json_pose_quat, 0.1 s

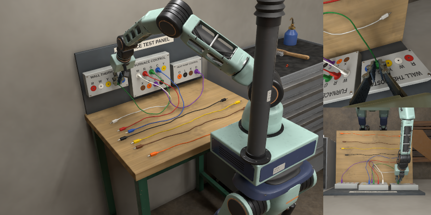R 720 231 167, 57 1 -82, -1 100 0, 12. Base. Camera -622 742 785, 77 -42 -48, -51 -86 -6
{"arm": {"position": [0.720, 0.231, 0.167], "rotation": [0.301, -0.004, 0.954, 0.003], "gripper": 0.012}, "base": [0.000, 0.000, 0.000]}

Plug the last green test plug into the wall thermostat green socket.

{"arm": {"position": [0.719, 0.231, 0.167], "gripper": 0.021}}
